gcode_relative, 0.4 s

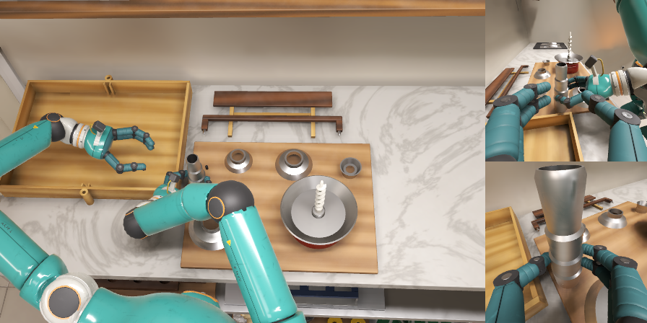R 493 125 952, 85 -24 -47, -28 -96 0, 40, tips 0 -29 144, 12 28 146, -12 28 146. L 477 243 1051, 5 -96 -26, -100 -5 -1, 46, tips 0 32 145, 12 -31 146, -12 -31 146. Base. Camera -143 -283 2282, 46 20 -86, 28 -96 -7

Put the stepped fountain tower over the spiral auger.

T1 G91 G1 X-5.2 Y-4.8 Z30.5 A0.0 B0.1 C-3.0 S24.8
T1 M100 (thumb) 0.0 -2.2 2.1
T1 M100 (index) 0.0 2.0 1.0
T1 M100 (middle) 0.0 1.1 1.1
T2 G91 G1 X0.0 Y0.0 Z0.0 A0.0 B0.0 C0.0 S46.4
